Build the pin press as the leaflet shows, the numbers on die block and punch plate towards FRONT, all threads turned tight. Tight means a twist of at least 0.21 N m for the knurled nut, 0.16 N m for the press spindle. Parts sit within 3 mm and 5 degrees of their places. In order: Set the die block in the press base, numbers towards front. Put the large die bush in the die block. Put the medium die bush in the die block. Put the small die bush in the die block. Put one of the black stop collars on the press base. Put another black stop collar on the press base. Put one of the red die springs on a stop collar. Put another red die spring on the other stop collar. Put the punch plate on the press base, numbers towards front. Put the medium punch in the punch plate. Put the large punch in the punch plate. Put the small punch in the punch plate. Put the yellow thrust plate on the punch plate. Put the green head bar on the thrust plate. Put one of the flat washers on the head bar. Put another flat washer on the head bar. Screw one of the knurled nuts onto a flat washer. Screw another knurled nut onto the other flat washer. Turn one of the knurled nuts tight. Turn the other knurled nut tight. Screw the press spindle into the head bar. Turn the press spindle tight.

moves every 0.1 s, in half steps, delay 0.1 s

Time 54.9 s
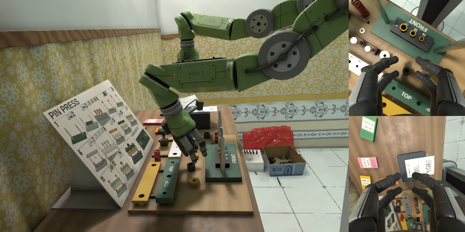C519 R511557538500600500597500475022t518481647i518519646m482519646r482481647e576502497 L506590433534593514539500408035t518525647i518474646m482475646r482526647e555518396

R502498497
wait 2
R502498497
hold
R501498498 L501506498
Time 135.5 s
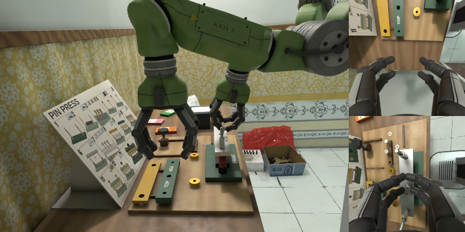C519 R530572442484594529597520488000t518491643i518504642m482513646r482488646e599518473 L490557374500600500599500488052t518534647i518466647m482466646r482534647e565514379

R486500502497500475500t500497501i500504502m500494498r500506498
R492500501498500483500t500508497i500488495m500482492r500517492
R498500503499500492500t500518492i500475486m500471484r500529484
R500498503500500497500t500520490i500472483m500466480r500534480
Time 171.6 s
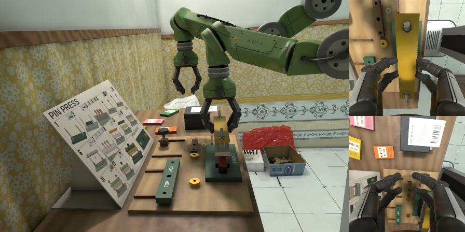C519 R507557506500600500600500497022t518481647i518519646m482519647r482481647e579513486 L527573439500600500599500485034t519525646i518475646m482476646r482526646e584519388

L501520498
L501520498
L501514498t500484495i500524492m500523492r500478493
L503508500t500494498i500508498m500508498r500492498
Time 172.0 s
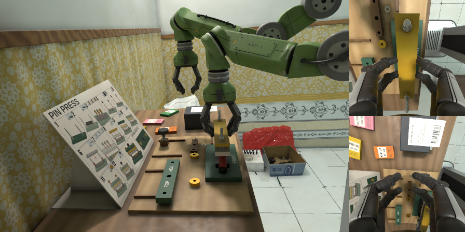C519 R507557506500600500600500497022t518481647i518519646m482519647r482481647e579513486 L527576439500600500599500485034t519525646i518475646m482476646r482526646e585520388

Lt500501500i500499500m500499500r500501500
Lt500501500i500499500m500499500r500501500
Lt500502500i500499500m500499500r500501500
Lt500502500i500498500m500498500r500502500
Lt500505500i500495500m500494500r500505500
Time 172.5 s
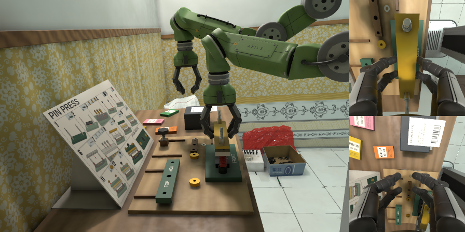C519 R507557506500600500600500497022t518481647i518519646m482519647r482481647e579513486 L527577439500600500599500485039t519527646i518472646m482473646r482528646e585520388

Lt500505500i500495500m500493500r500506500
Lm500495500r500504500
Lm500498500
hold
hold
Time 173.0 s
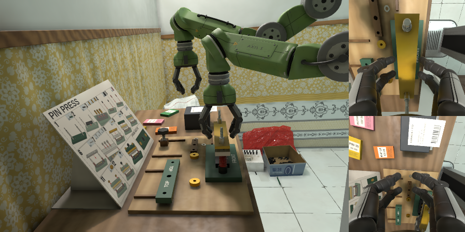C519 R507557506500600500600500497022t518481647i518519646m482519647r482481647e579513486 L527577439500600500599500485049t518533646i518467646m482467646r482533646e585520388

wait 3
L501482498
L500460497
L497438490e495488504
R502500497500502500500t500503500i500498500m500497500r500503500 L492422481e493482502
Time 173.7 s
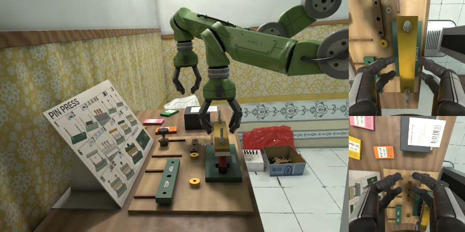C519 R507557506500600500600500497022t518481647i518519646m482519647r482481647e579513486 L527571438500600500599500485049t519533646i518467646m482467646r482533646e585519388

R504508488506516499500t500505500i500495500m500495500r500505500 L476428459
R508520476510532497500t500505500m500495500r500506500 L463446436
R515536461515552491500t500505500i500495500m500495500r500505500 L456468420
R518544451517570488500t500503499i500497499m500496499r500504499 L450486414
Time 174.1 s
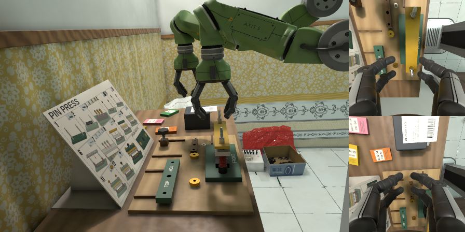C519 R508561503502600504598499480013t518486647i518515646m482515647r482486647e580514485 L520558428500600501599500485049t519533646i518467646m482467646r482533646e583515388

R517550445519576485500t500508497i500489496m500488495r500512495 L449494412
R516552447516578482500t500501499i500498499m500498499r500503499 L449496412
R518552448513578480500t500504499i500494498m500493498r500507498 L449498412e473506492
R518552448510578477500t500497502i500504502m500505502r500495502 L448496414e469506491
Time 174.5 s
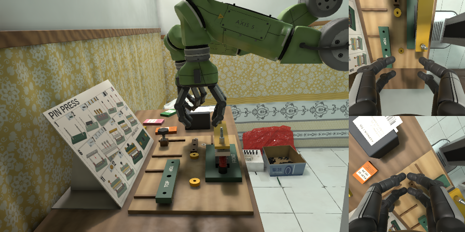C519 R512572492520597511571494429002t518491645i518509644m482508645r482493645e577512481 L509556409501600501599499485049t518533646i518467646m482467646r482533646e580514386

R516550449506578476500m500504502e448484498 L449496415e467496490
R518550451503578477500i500504502 L450496414
R518552453498578476500 L452498415
R519552456496572479500t500499500 L456500423
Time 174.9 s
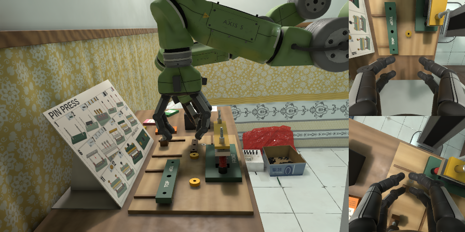C519 R516584480541591498518489402007t518489647i518512646m482512646r482489646e567508480 L498556390501600501599499485049t518533646i518467646m482467646r482533646e573514383

R514544468494554485500 L467504442
R510532480495536491500 L479506461
R506516489497518498500 L492504481
L498500496
